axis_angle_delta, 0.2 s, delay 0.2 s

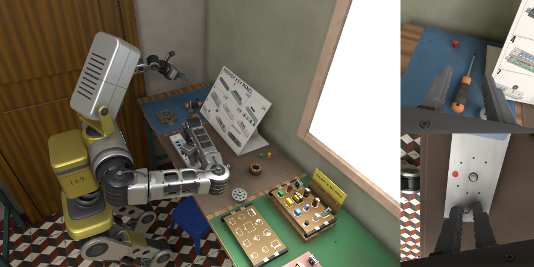R 392 -8 40, 0 -1 -100, 92 39 0, 16. L 559 458 200, 81 1 -59, 1 -100 -1, 40. Base. Camera 27 -795 932, 34 69 -64, 90 -45 0

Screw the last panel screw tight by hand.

right position: 0.0 0.0 0.0; rotation: 0.00 0.00 -1.00 14.1; gripper: 0.0
left position: 0.0 0.0 0.0
base: 0.0 0.0 0.0
